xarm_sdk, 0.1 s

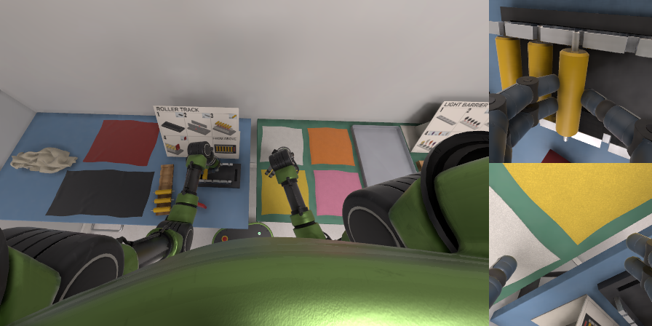R 427 -212 927, 10 10 -99, -75 67 -1, 99, tips 0 -59 145, 12 58 147, -12 57 146. L 473 139 865, 7 37 -93, -18 -91 -38, 18, tips 0 17 145, 12 -17 146, -12 -17 146. Base. Head -9 66. Camera 92 -9 1764, 40 -6 -91, -15 -99 0
right.set_servo_cartesian([427.2, -212.1, 926.8, -179.4, 8.2, -131.6])
right.set_gripper_position(669)
right.move_thumb(0.0, -58.9, 145.4)
right.move_index(11.5, 57.5, 146.6)
right.move_middle(-11.5, 57.5, 146.4)
left.set_servo_cartesian([472.7, 139.5, 865.1, -158.0, 0.0, -11.3])
left.set_gripper_position(119)
left.move_thumb(0.0, 17.3, 145.1)
left.move_index(11.5, -17.5, 146.4)
left.move_middle(-11.5, -17.4, 146.4)
base.move(0.0, 0.0, 0.0)
head.move(-8.6, 65.8)

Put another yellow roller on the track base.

right.set_servo_cartesian([427.3, -211.9, 926.8, -179.4, 8.1, -131.6])
right.set_gripper_position(673)
right.move_thumb(0.0, -59.1, 145.4)
right.move_index(11.5, 57.9, 146.6)
right.move_middle(-11.5, 57.8, 146.4)
left.set_servo_cartesian([472.6, 139.5, 857.4, -158.0, 0.0, -11.3])
left.set_gripper_position(20)
left.move_thumb(0.0, 3.1, 140.0)
left.move_index(11.5, -5.5, 142.4)
left.move_middle(-11.5, -4.6, 141.6)
